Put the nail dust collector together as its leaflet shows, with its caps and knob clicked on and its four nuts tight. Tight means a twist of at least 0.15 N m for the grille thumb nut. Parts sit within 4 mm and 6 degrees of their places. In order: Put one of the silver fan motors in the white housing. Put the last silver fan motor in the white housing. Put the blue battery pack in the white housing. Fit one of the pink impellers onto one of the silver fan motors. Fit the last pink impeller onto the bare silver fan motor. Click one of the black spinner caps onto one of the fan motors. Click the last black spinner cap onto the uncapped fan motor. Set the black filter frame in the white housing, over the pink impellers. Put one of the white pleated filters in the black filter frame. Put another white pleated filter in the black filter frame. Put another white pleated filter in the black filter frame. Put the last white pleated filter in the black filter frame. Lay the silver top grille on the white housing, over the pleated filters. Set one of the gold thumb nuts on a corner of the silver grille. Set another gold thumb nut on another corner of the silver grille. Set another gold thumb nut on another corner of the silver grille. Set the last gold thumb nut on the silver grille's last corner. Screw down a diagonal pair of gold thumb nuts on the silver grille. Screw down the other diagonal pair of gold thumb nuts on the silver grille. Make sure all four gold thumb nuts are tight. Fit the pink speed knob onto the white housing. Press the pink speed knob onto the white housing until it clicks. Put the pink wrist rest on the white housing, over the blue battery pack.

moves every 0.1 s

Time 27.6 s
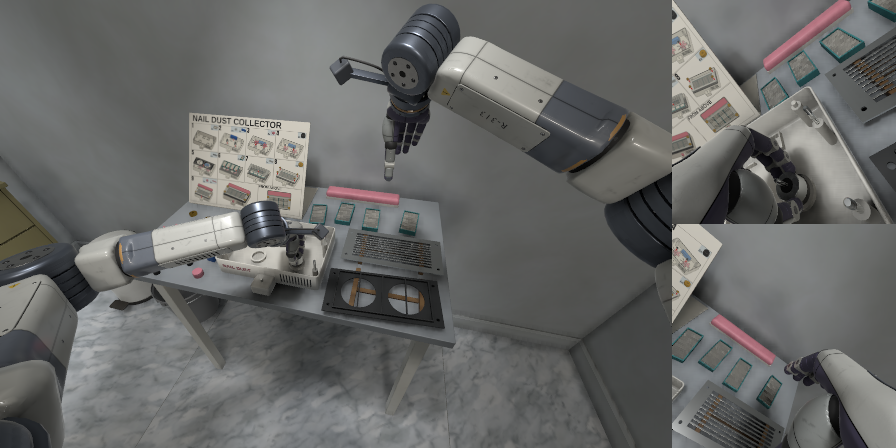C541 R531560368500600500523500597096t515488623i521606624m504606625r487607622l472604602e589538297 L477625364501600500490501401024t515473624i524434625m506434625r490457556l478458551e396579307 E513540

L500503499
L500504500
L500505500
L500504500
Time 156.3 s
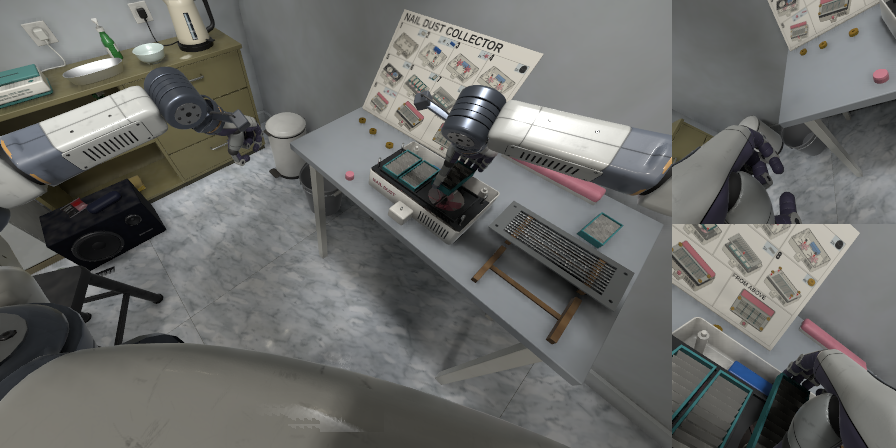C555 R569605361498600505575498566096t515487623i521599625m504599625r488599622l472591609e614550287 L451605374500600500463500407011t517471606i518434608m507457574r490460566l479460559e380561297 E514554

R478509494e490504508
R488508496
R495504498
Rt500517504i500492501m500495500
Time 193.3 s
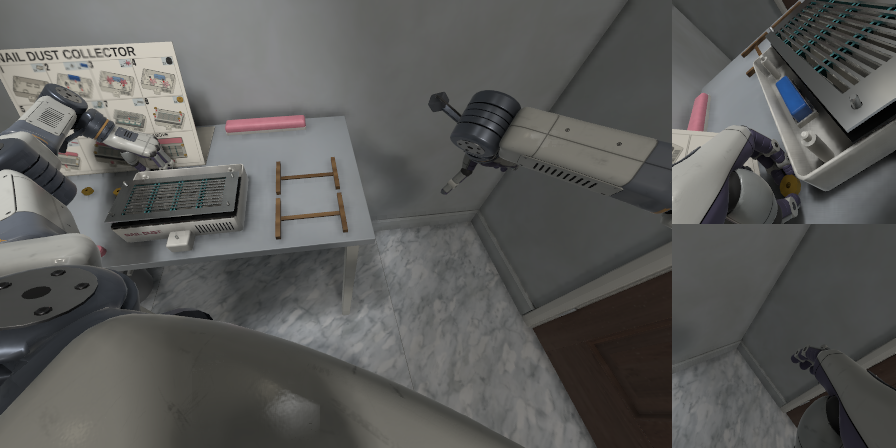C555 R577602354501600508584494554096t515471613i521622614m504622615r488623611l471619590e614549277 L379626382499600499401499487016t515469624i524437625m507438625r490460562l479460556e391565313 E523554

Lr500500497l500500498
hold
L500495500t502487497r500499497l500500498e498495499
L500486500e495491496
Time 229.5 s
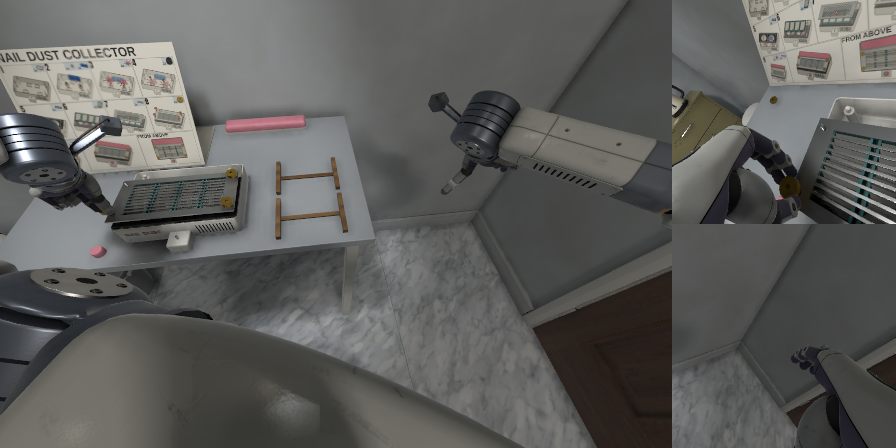C555 R577602354501600508584494554096t515471613i521622614m504622615r488623611l471619590e614549277 L383603334499600499586500449017t514470624i524439625m506437625r490457556l478458551e384501261 E523554

L500504499
L500504500
L500504500
L500503500
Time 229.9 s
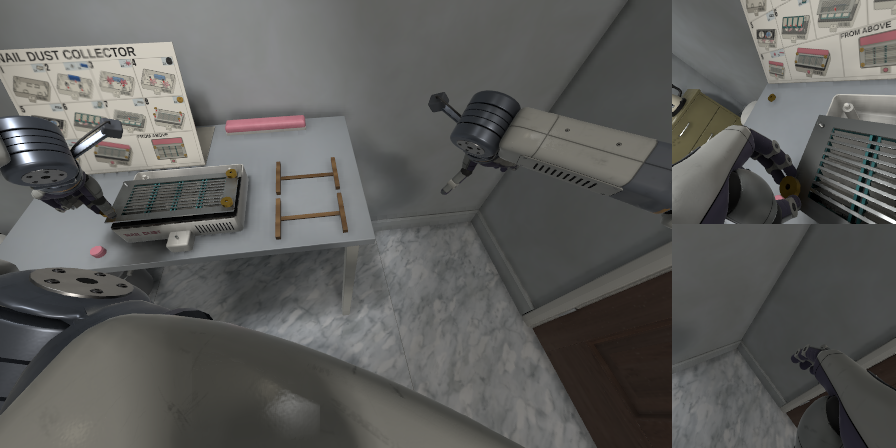C555 R577602354501600508584494554096t515471613i521622614m504622615r488623611l471619590e614549277 L383605333500600498586499449017t514470624i524439625m506437625r490457556l478458551e383502262 E523554

hold
hold
hold
L500502500
L500504500t502490497
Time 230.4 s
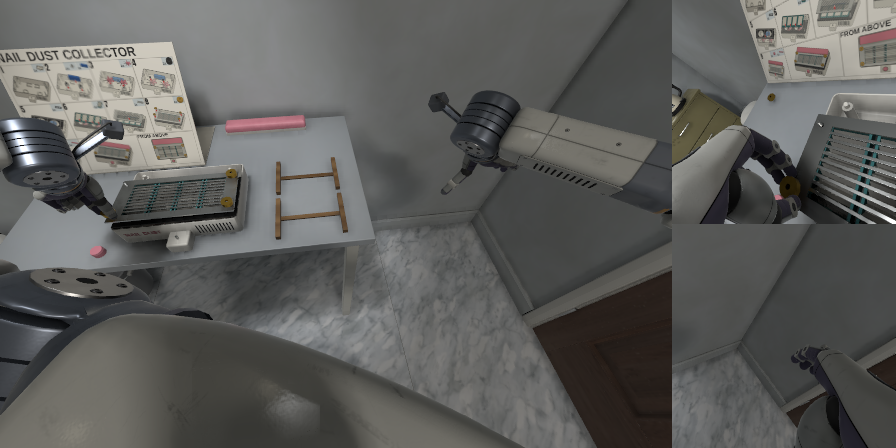C555 R577602354501600508584494554096t515471613i521622614m504622615r488623611l471619590e614549277 L383605333500600498586499449017t514470624i524439625m506437625r490457556l478458551e383502262 E523554

L500504500
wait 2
Lt501495499i499502499m500502499
L500500500t500501500i500501500m500501500
Lt500502500i500498500m500498500
Lt500504500i500496500m500496500
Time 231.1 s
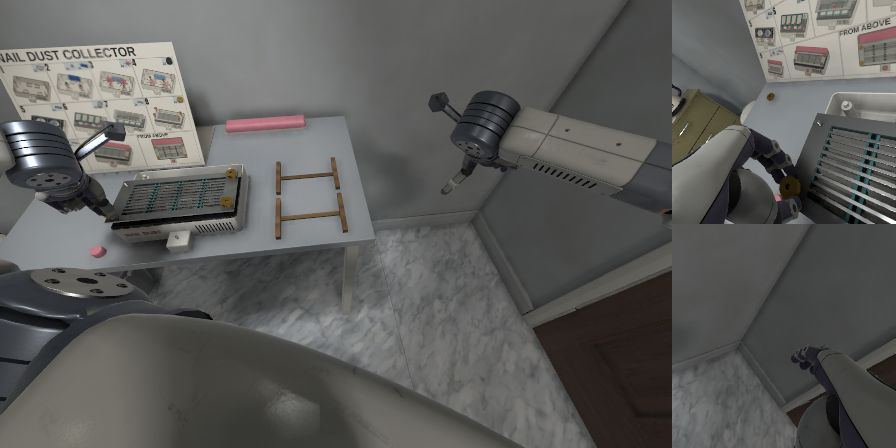C555 R577602354501600508584494554096t515471613i521622614m504622615r488623611l471619590e614549277 L383606333500600498586499449020t514472624i524438626m506436625r490457556l478458551e383503263 E523554

L500500499t500509500i500488500m500490500r500501502l500501501
Lr501504504l501502505
L500499500t501505500i500494500m500495500r500501505l500501504
Lr500501503l501502504
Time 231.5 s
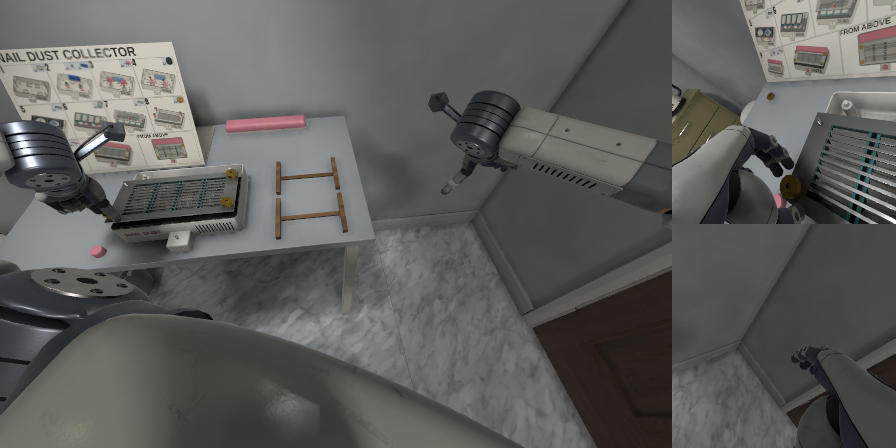C555 R577602354501600508584494554096t515471613i521622614m504622615r488623611l471619590e614549277 L383606333500600498586499449038t515480624i524426626m506427625r490459559l478460554e383502263 E523554

Lr500499504l501501504
L500494500l501501504
L500485500r500499503
L493476504501501500500r500500502
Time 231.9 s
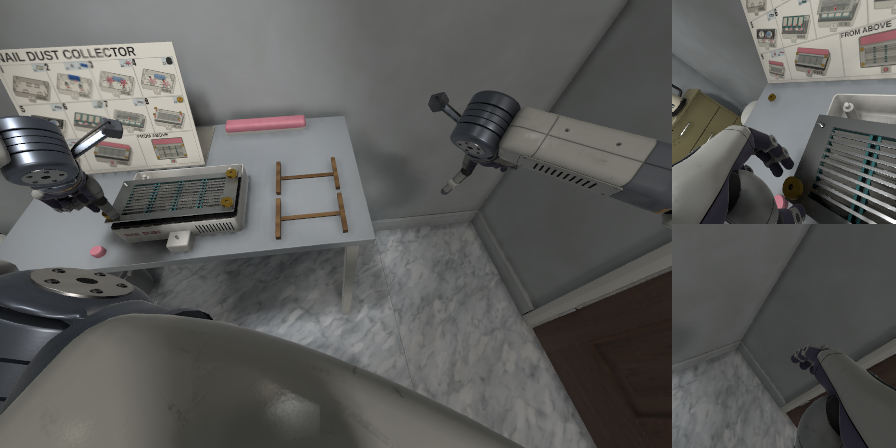C555 R577602354501600508584494554096t515471613i521622614m504622615r488623611l471619590e614549277 L383604333500600498586499449038t515480624i524427626m506427625r490459564l479461559e384501261 E523554

L480471511501502500500
L465476519500504500500r500501501
L454487526500505500500r500501501
L449497529500506500500
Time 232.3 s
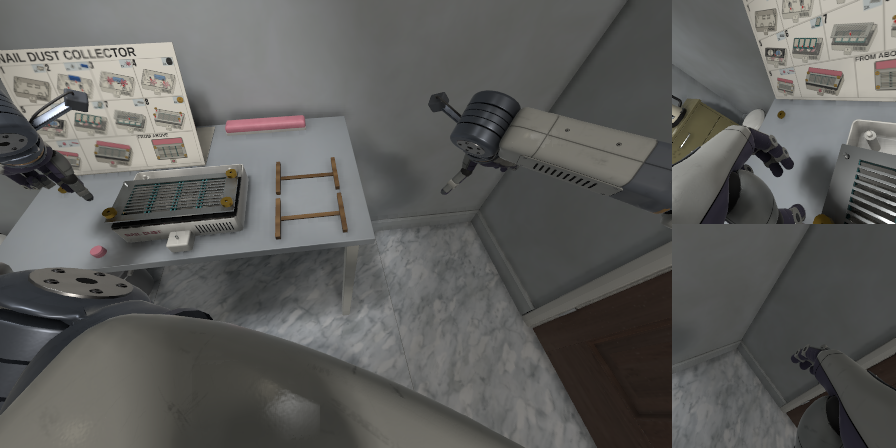C555 R577602354501600508584494554096t515471613i521622614m504622615r488623611l471619590e613549277 L371595340500600499584499445038t515480624i524427626m506427625r490459565l479461559e385498259 E523554

L447500530501506500500
L446500530501507500500
L447500529501506501500
L447500529501506501500
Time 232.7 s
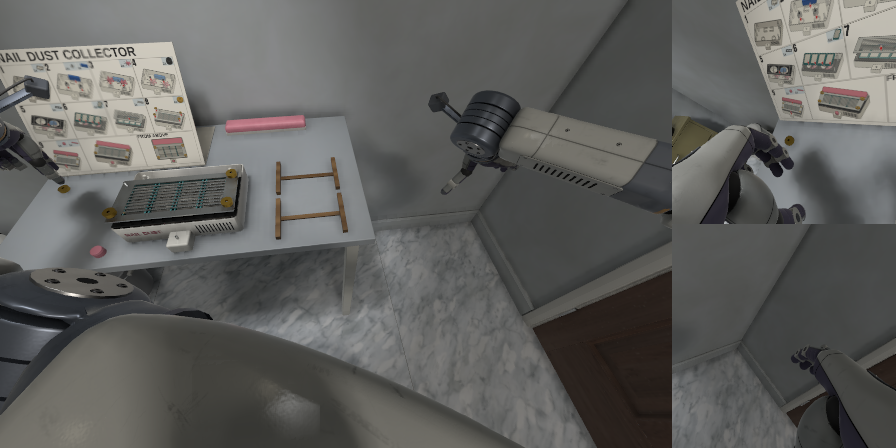C555 R577602354501600508584494554096t515471613i521622614m504622615r488623611l471619590e614549277 L350595351501600499579499438038t515480624i524427626m506427625r490460566l479461559e381505265 E523554

L447500530501506501500
L447501530501506500500
L448501530501506500500
L454507526501505501500
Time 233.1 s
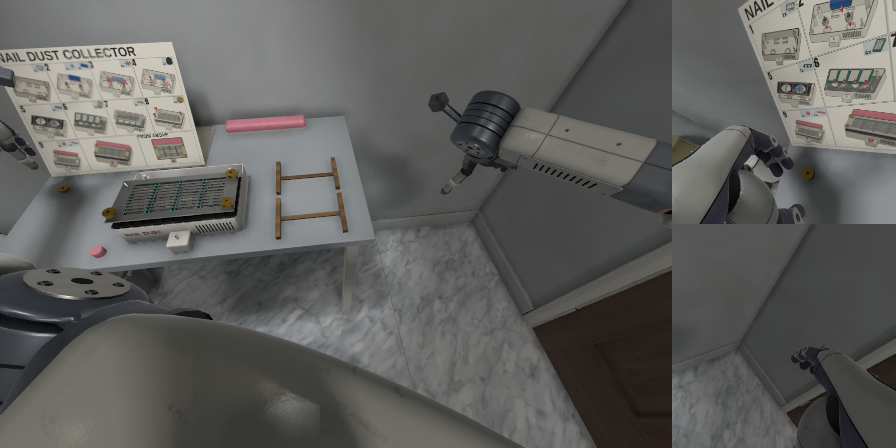C555 R577602354501600508584494554096t515471613i521622614m504622615r488623611l471619590e614549277 L329595363501600500573499432038t515480624i524427626m506427625r490460566l479461559e375520273 E523554

L464516520500504501500
L477526513500503501500
L489532507
L497536502
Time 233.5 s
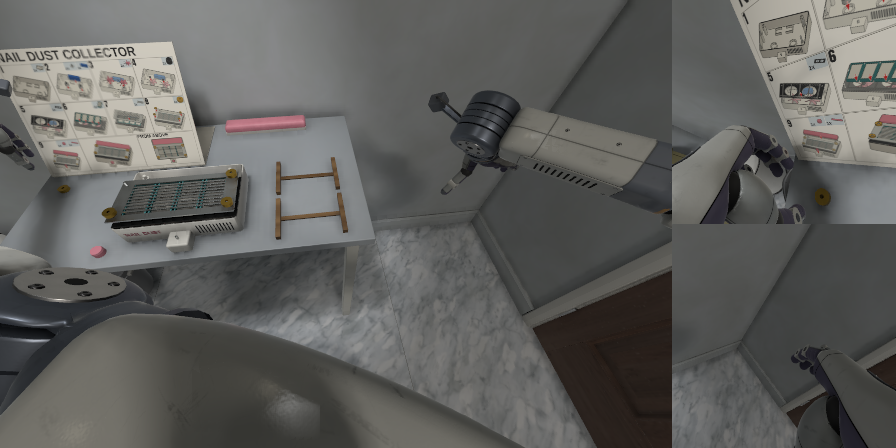C555 R577602354501600508584494554096t515471613i521622614m504622615r488623611l471619590e614549277 L319602368501600499570499429038t515480624i524427626m506427625r490460566l479461559e373534281 E523554

L500537500
L500534500
L500528500
L500519500
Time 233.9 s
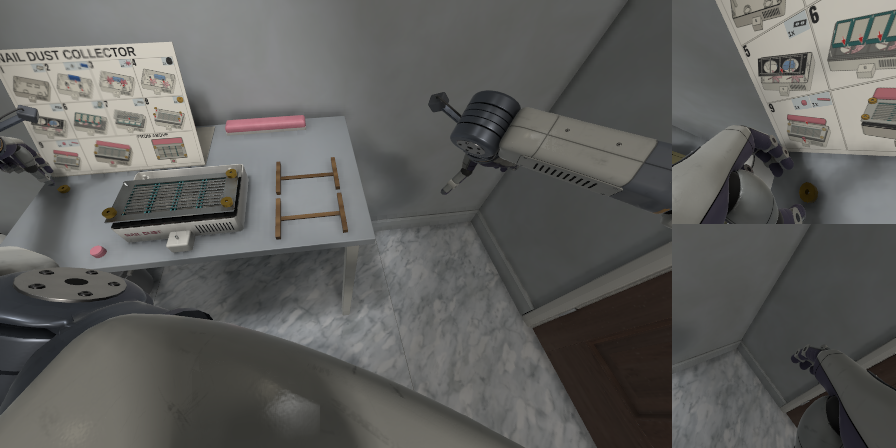C555 R577602354501600508584494554096t515471613i521622614m504622615r488623611l471619590e614549277 L319616369500600500570500429038t515480624i524427626m506427625r490460566l479461559e373539284 E523554

hold
hold
hold
hold
L501509501
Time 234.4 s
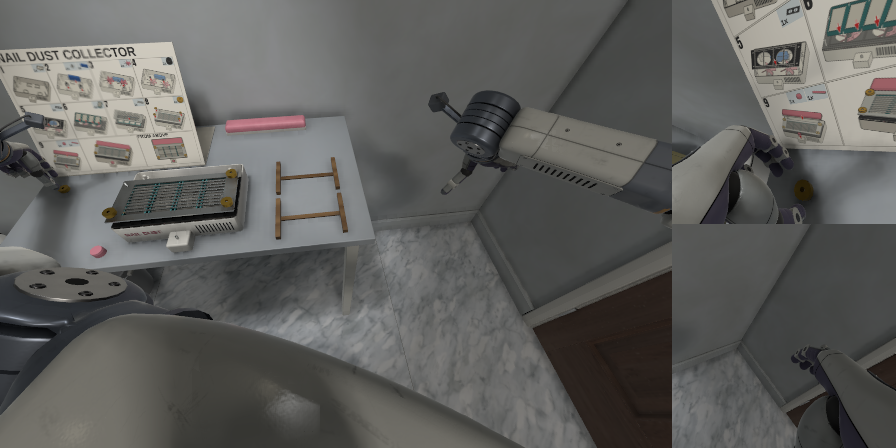C555 R577602354501600508584494554096t515471613i521622614m504622615r488623611l471619590e614549277 L319619369500600500570500429038t515480624i524427626m506427625r490460566l479461559e373540285 E523554

L502517501
L502522501
L500518501
L500511500
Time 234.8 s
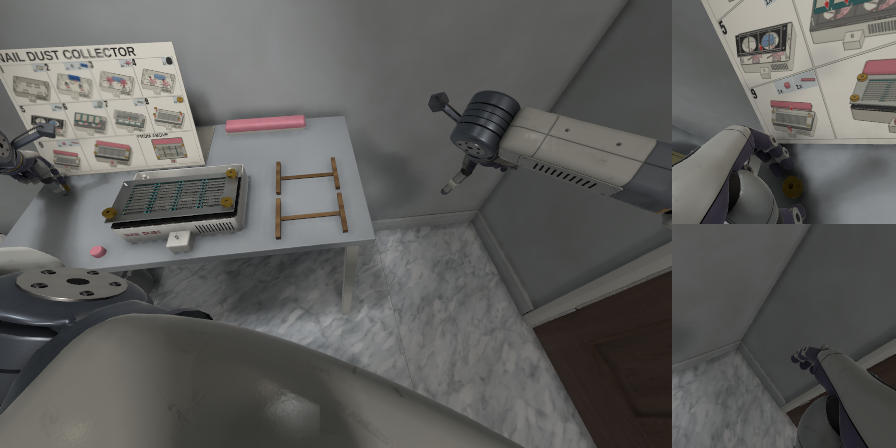C555 R577602354501600508584494554096t515471613i521622614m504622615r488623611l471619590e614549277 L319625369500600500570500429038t515480624i524427626m506427625r490460566l479461559e374543287 E523554

L500504500
hold
Lt500494500i499506500m500506500
Lt500488500i499512500m500512500
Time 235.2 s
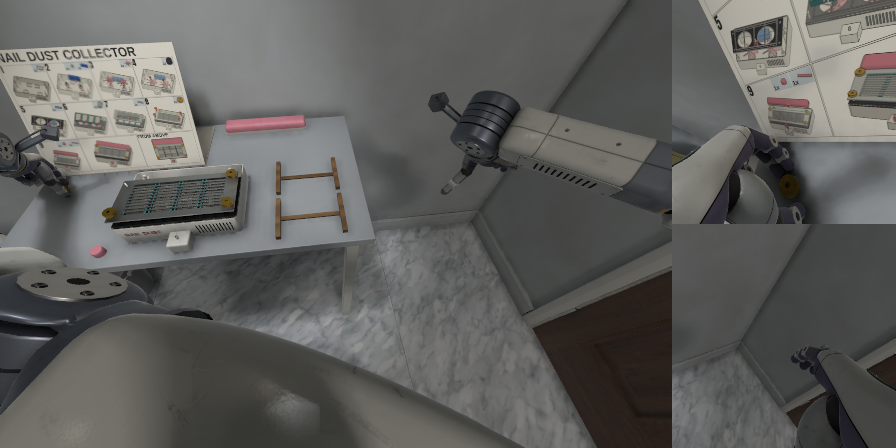C555 R577602354501600508584494554096t515471613i521622614m504622615r488623611l471619590e613549277 L319626369500600500570500429032t515477624i524430626m506430625r490460566l479461559e374543287 E523554

Li500513500m500512500
Li500506500m500505500
Lt500500499
Lt500494498i499503498m500502498
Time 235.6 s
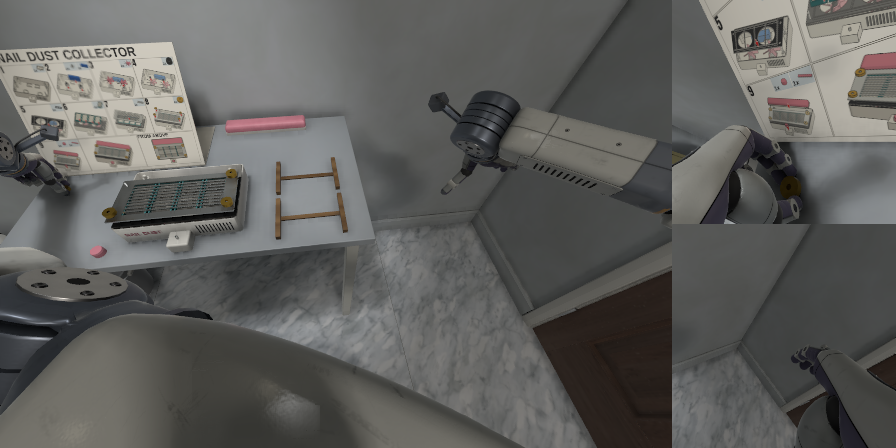C555 R577602354501600508584494554096t515471613i521622614m504622615r488623611l471619590e613549277 L319626369500600500570500429020t515472624i524437626m506437626r490460566l479461559e374543287 E523554

Lt501489497i499506498m500505498r500500497l500499498
Lt501486496i499507497m500506497l501500497
Li499507498r500500497l501500497
Li499508498m500507498r500500497l501499498
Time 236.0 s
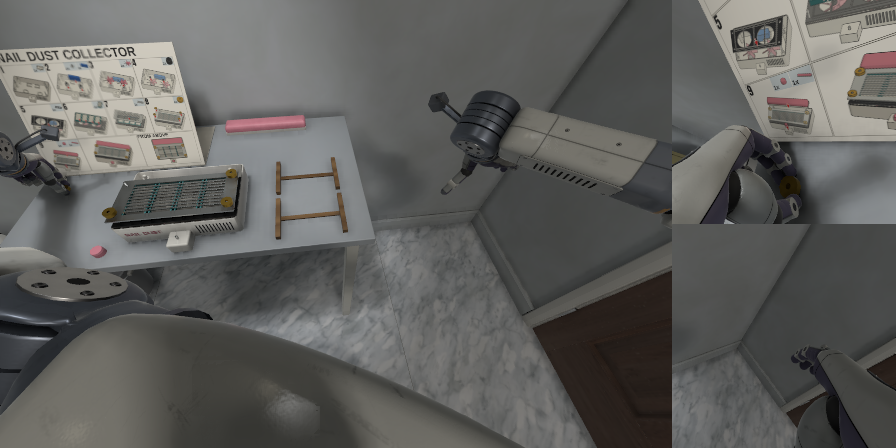C555 R577602354501600508584494554096t515471613i521622614m504622615r488623611l471619590e614549277 L319626369500600500570500429017t515469624i524438625m506438625r490460562l479461556e374543287 E523554

Ll500500498
Lr500500497l500500498
hold
Lm499506497r500499497l500499498
L500496500
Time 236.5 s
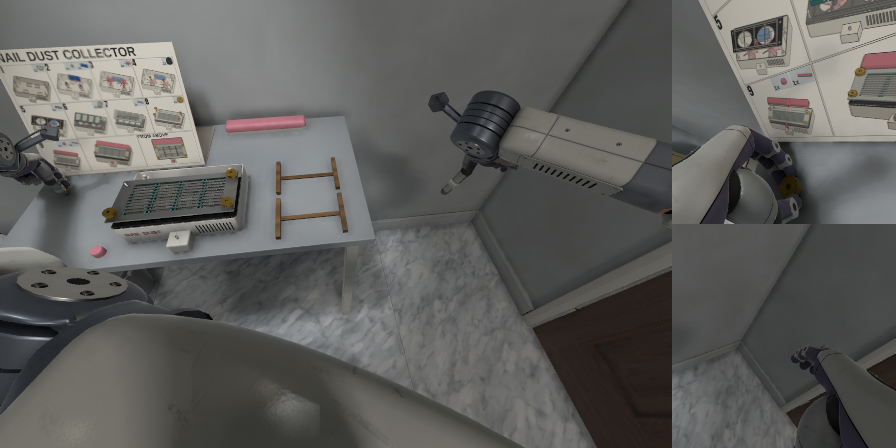C555 R577602354501600508584494554096t515471613i521622614m504622615r488623611l471619590e614549277 L319626369500600500570500429017t515470624i524438625m507439625r490460559l479460554e374543287 E523554

L500487500
L502473500r499499498l500499498
L506460499
L515454496
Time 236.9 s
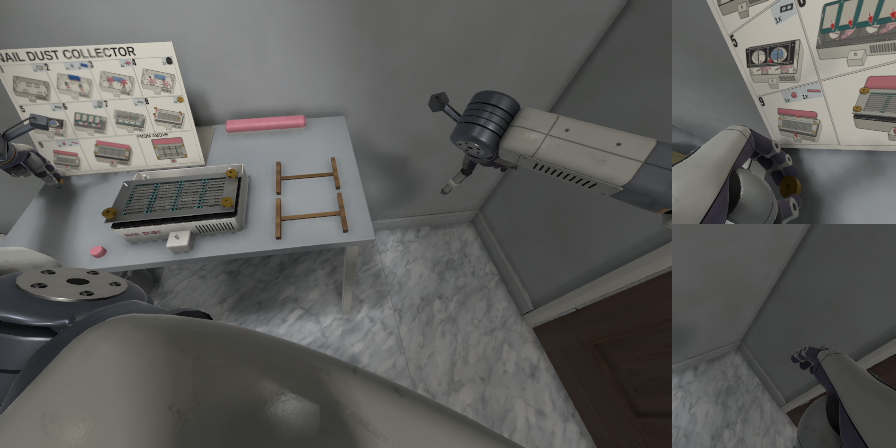C555 R577602354501600508584494554096t515471613i521622614m504622615r488623611l471619590e614549277 L320620369500600500570500429016t515470624i524438625m506439625r490458557l478459552e373538284 E523554

L525453494t502487497i498507498r500498499l500499500
L536461492
L545471490e508459480
L551482488e510461484
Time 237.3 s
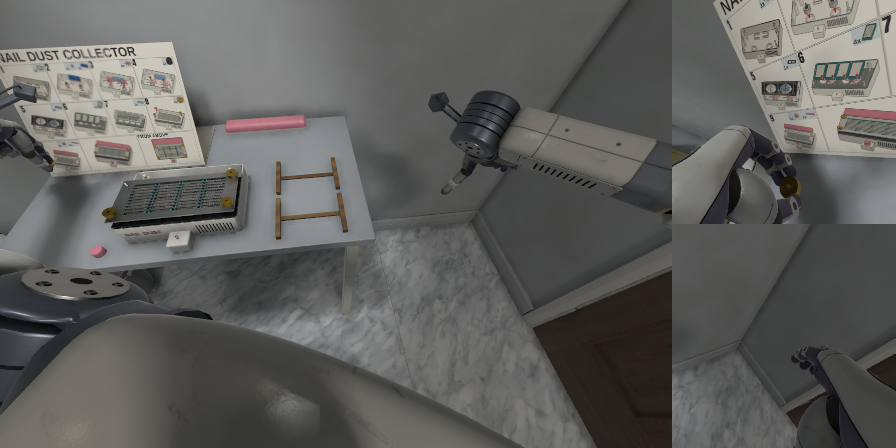C555 R577602354501600508584494554096t515471613i521622614m504622615r488623611l471619590e614549277 L330603367499600500570500429016t516470624i524438626m506439625r490457556l478458551e375523276 E523554

L554490488e511466487
L555496488500500498500e510473489
L556500487
L556501487
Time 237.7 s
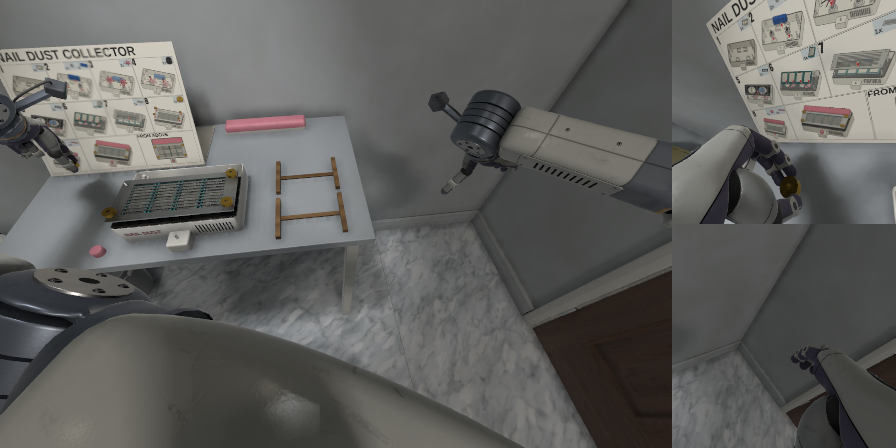C555 R577602354501600508584494554096t515471613i521622614m504622615r488623611l471619590e614548277 L354599361500600500570500429016t516470624i524438626m506439625r490457556l478458551e379511271 E523554

L554502488
L549503489499500499500
L542505491
L532507493t500487496m500505498
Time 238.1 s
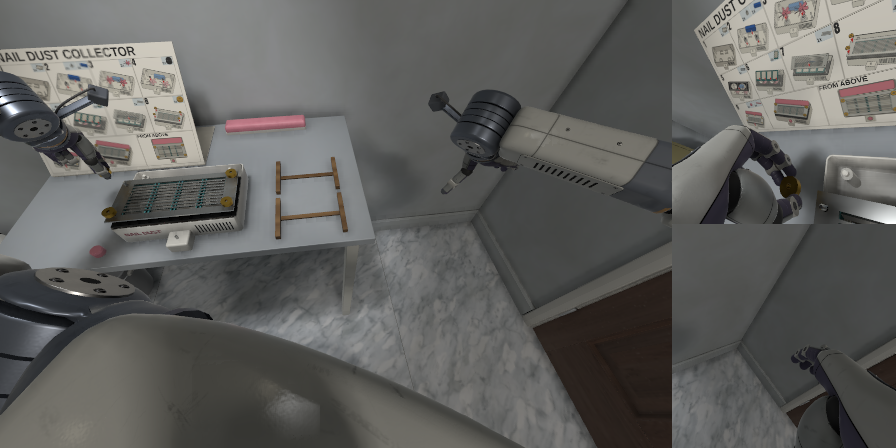C555 R577602354501600508584494554096t515471613i521622614m504622615r488623611l471619590e613548277 L372600357501600500570499429016t516470624i524438626m506439625r490457556l478458551e380507269 E523554

L522509495
L512508497
hold
hold
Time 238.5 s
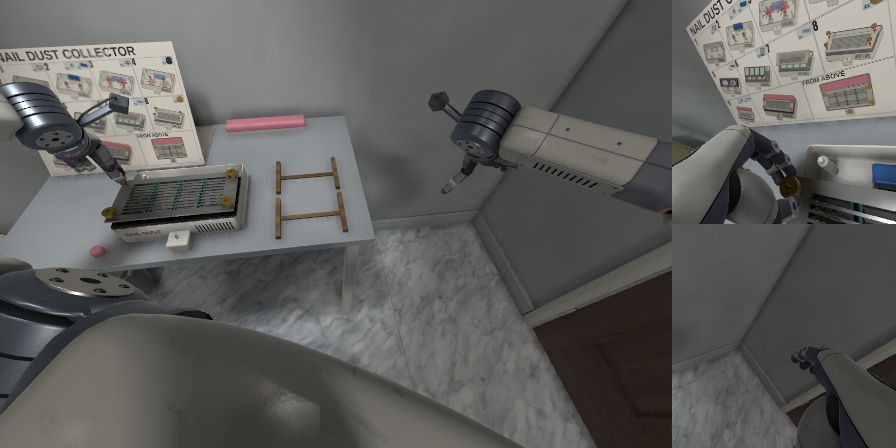C555 R577602354501600508584494554096t515471613i521622614m504622615r488623611l471619590e614548277 L380603355501600500570499429016t515469624i524438626m506438625r490457556l478458551e380509270 E523554

L500500500
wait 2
L500501500
L500502500
L500503500
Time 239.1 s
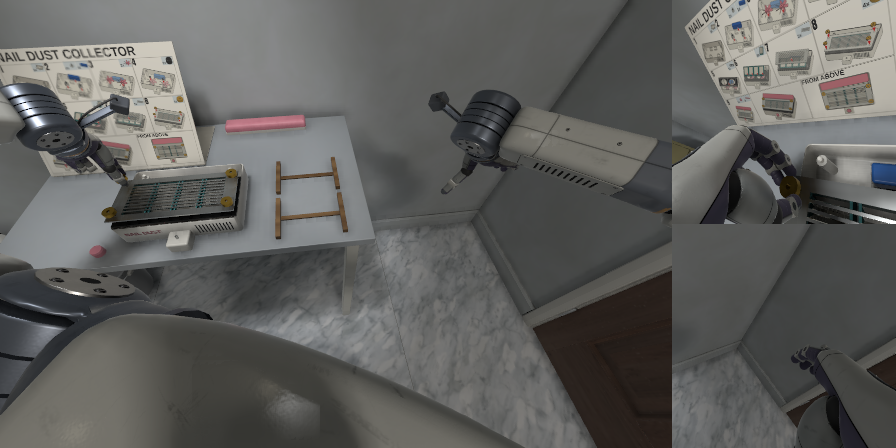C555 R577602354501600508584494554096t515471613i521622614m504622615r488623611l471619590e614548277 L380603356501600499570499429016t515469624i524438626m506438625r490457556l478458551e380509270 E523554

L500504500
L500504500
L500504499
L500503499
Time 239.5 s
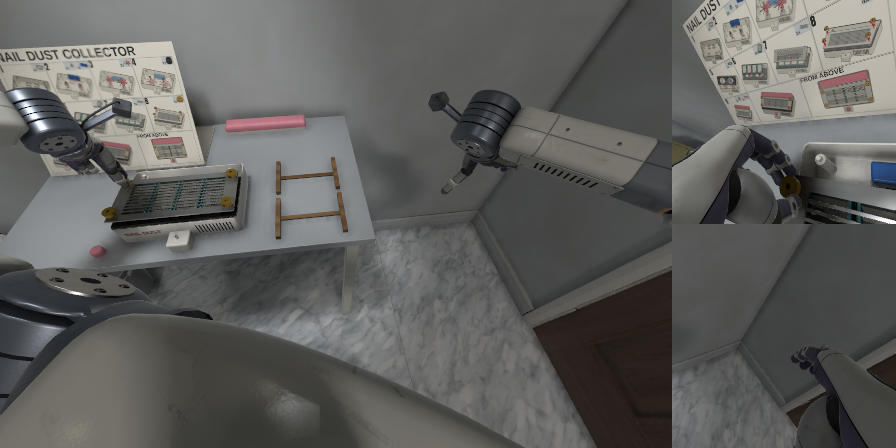C555 R577602354501600508584494554096t515471613i521622614m504622615r488623611l471619590e614548277 L380605355501600499570499429016t515469624i524438626m506438625r490457556l478458551e380510271 E523554

hold
hold
L500500500
hold
L500501500
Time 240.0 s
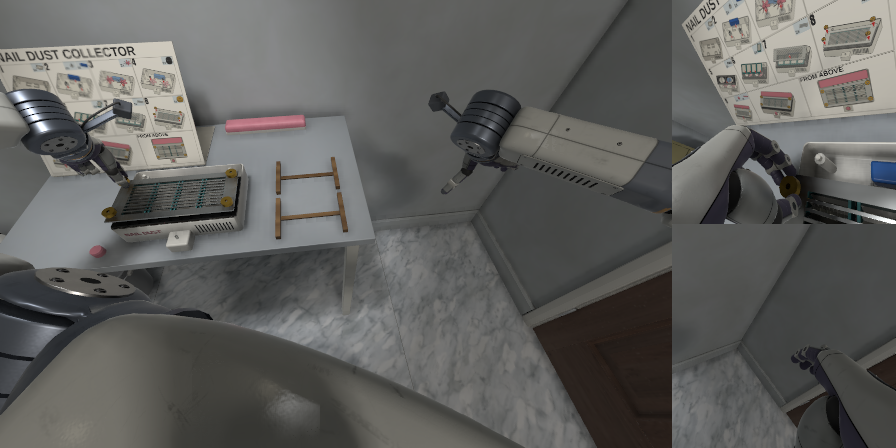C555 R577602354501600508584494554096t515471613i521622614m504622615r488623611l471619590e614548277 L380605355501600499570499429016t515469624i524438626m506438625r490457556l478458551e379510271 E523554

L500504500
L500504500
L500503500
hold
hold
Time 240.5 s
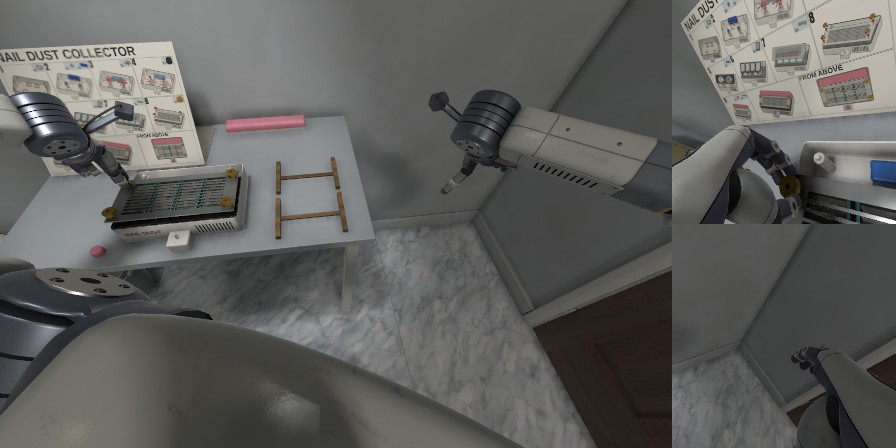C555 R577602354501600508584494554096t515471613i521622614m504622615r488623611l471619590e614548277 L380606356501600500570499429018t515470624i524437626m506438625r490457556l478458551e379510271 E523554

Lt500494498i499504499m500503499
L500500500t500501500i500501500m500501500
Lt500502500i500498500m500498500
L500499499t500504500i500496500m500496500
Lt500509500i500489500m500489500r500501502l500501501
L500499500i500489499m500489500r500504504l501502505
Lt500505500i500493499m500494500r500501505l500501503
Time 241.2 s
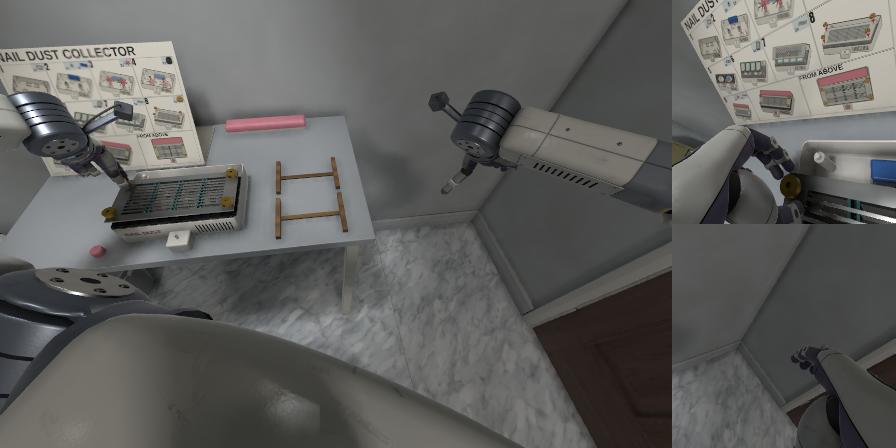C555 R577602354501600508584494554096t515471613i521622614m504622615r488623611l471619590e614548277 L380606355501600499570499429035t515478624i524428626m506428625r490458558l478459553e379510271 E523554

Li500499500r500501503l501502503
Lr500499504l501502503
L500496500
L500488500i500501500r500499503l500500502
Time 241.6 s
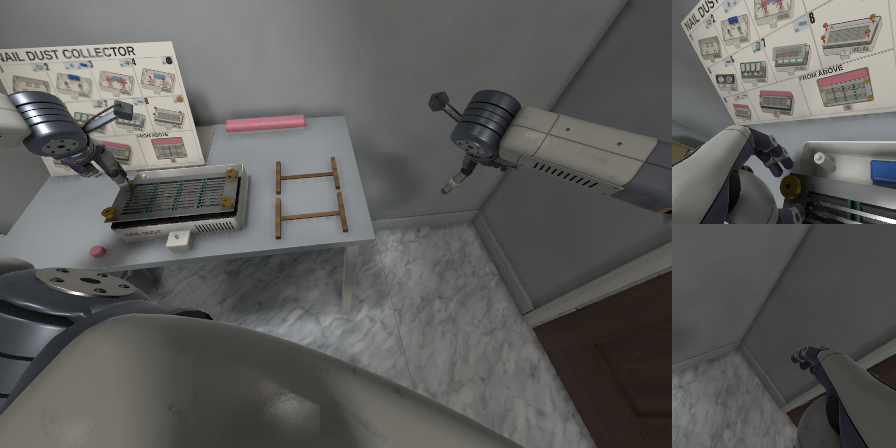C555 R577602354501600508584494554096t515471613i521622614m504622615r488623611l471619590e614548277 L380605355501600499570499429038t515479624i524426626m506427625r490459563l479462557e379510271 E523554

L500482500r500500502l500500501
L500481500l500500501
L501486500r500501501l500500501
L500493500r500501501
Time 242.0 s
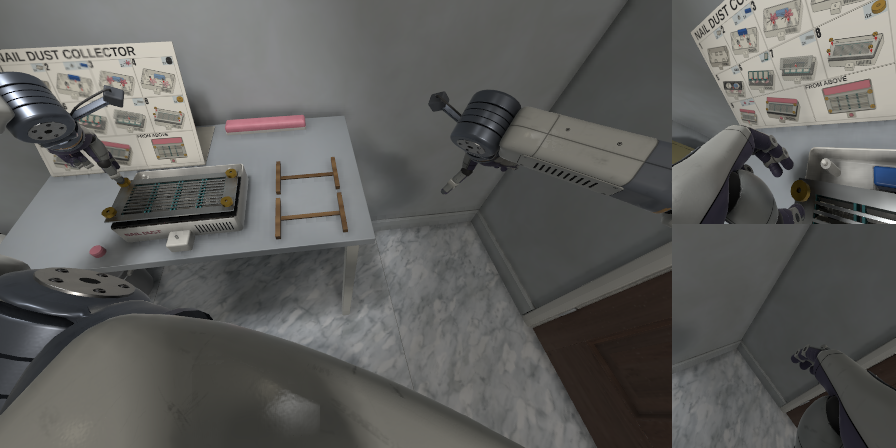C555 R577602354501600508584494554096t515471613i521622614m504622615r488623611l471619590e613548277 L380599356501600500570499429038t515479624i524427626m506427625r490459565l478462559e381507269 E523554

L500498500l500499501
hold
Lr500500501
B500500501
B500500506
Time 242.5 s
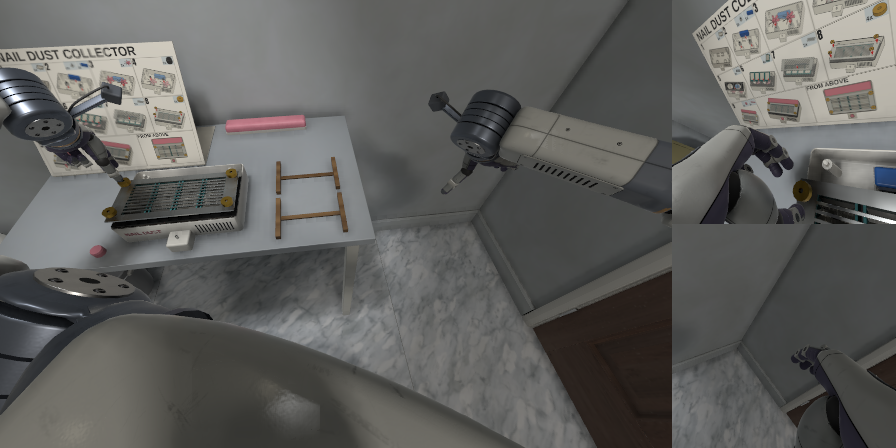C555 R577602354501600508584494554096t515471613i521622614m504622615r488623611l471619590e614548277 L380598355501600499570499429038t515479624i524427626m506427625r490460566l478461560e381506268 E523554

B500500515
B500500527
B500500539
B500500549
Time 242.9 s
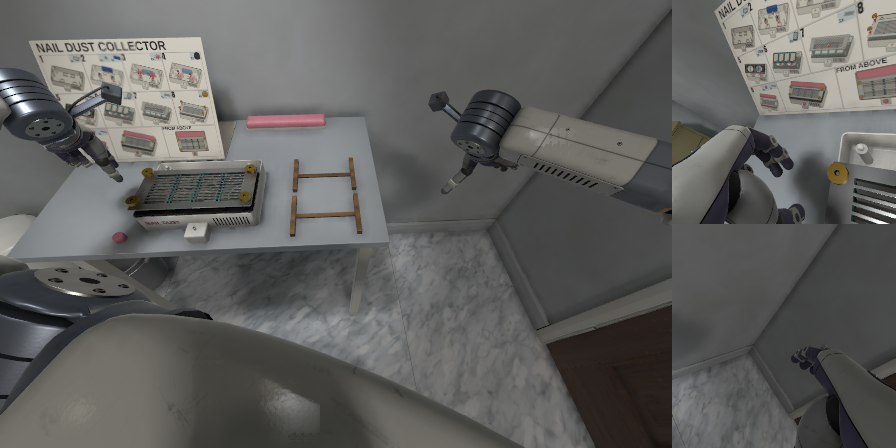C555 R577602354501600508584495554096t515471613i521622614m504622615r488623611l471619590e614548275 L380598355501600499570499429038t515479624i524427626m506427625r490460566l478461560e382506270 E523554

B500500557
B500500564
B500500571
B500500575
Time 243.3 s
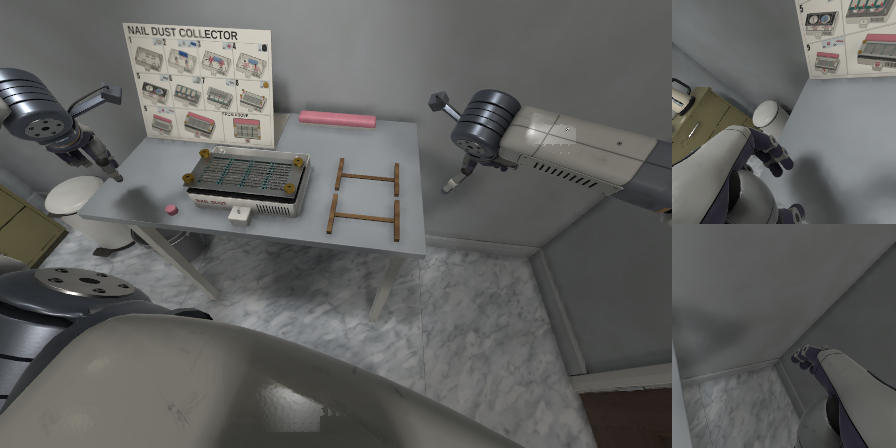C555 R577602354501600508584495554096t515471613i521622614m504622615r488623611l471619590e615548273 L380598355501600500570499429038t515479624i524427626m506427625r490460566l478461560e382506271 E523554

B500500578
B500500581
B500500580
B500500578
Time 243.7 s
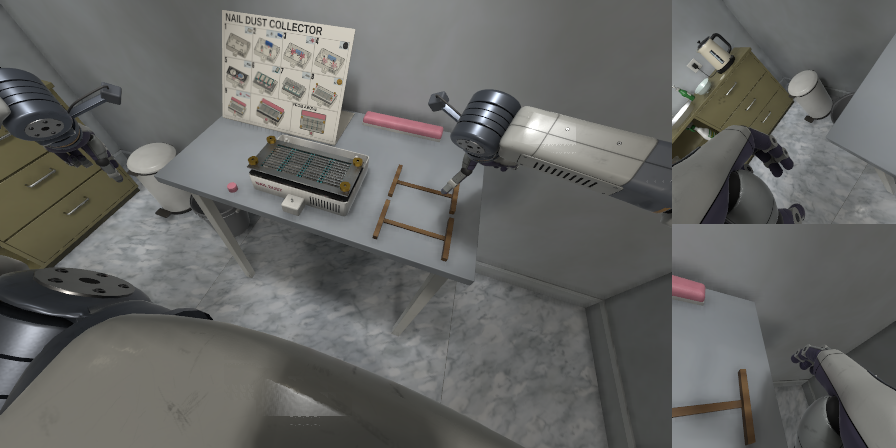C555 R577602354501600508584495554096t515471613i521622614m504622615r488623611l471619590e613548277 L380598355501600500570499429038t515479624i524427626m506427625r490460566l478461560e381506268 E523554

B500500573
B500500570
B500500562
B500500554
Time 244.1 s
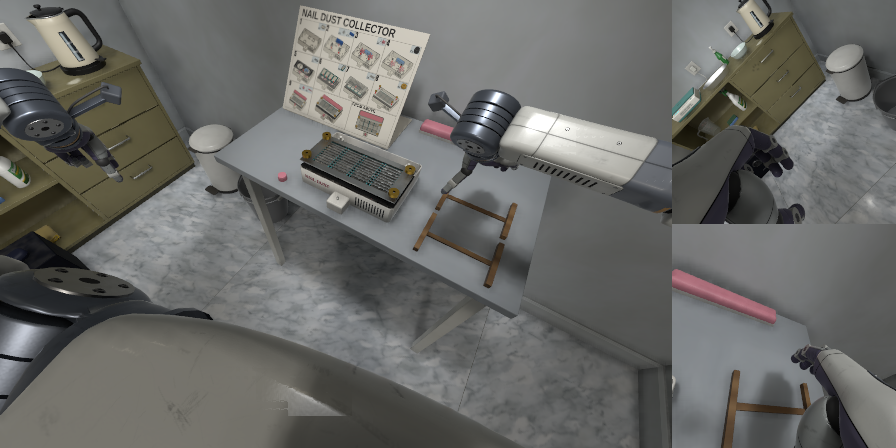C555 R577602354501600508584494554096t515471613i521622614m504622615r488623611l471619590e615548274 L380598355501600500570499429038t515479624i524427626m506427625r490460566l478461560e382506271 E523554

B500500545
B500500534
B500500523
B500500512
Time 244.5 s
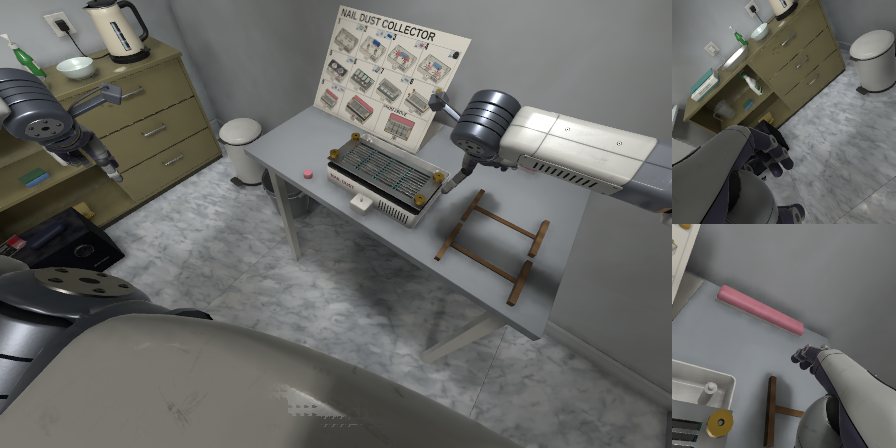C555 R577602354501600508584494554096t515471613i521622614m504622615r488623611l471619590e614548276 L380598355501600500570499429038t515479624i524427626m506427625r490460566l478461560e381506269 E523554

hold
hold
hold
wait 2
Rt500501500
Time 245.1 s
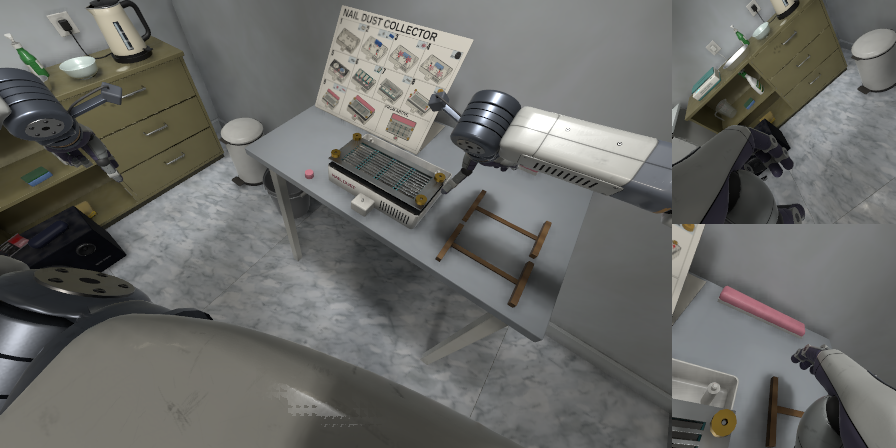C555 R577602354501600508584494554096t515471613i521622614m504622615r488623611l471619590e614548277 L380598355501600499570499429038t515479624i524427626m506427625r490460566l478461560e381506268 E523554

Rt500504503i501495504m500497502r500489504l500497502
Rt502509506i502492507m501492506r500452503l502474515
Rt501513508i502488508m502487509r501424478l505440510
Rt499513507i501487507m502487508r502435453l507427480
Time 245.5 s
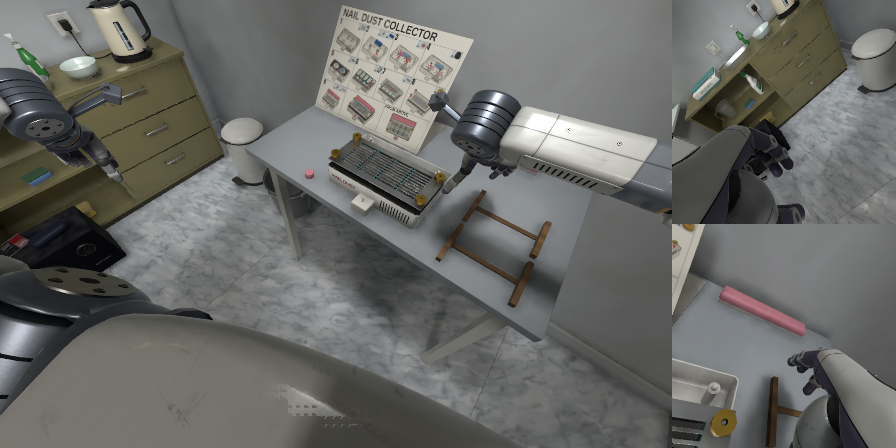C555 R577602354501600508584494554096t516479619i523615620m505615620r488572612l473589605e614548277 L380598355501600499570499429038t515479624i524427626m506427625r490460566l478461560e381506268 E523554

Rt501508504l505449456
Rt500504502r501493479l503481461
Rr501499493l501498485
Rt499502500i500499500m500498500r501500496l501501495 Li500502500m500501500
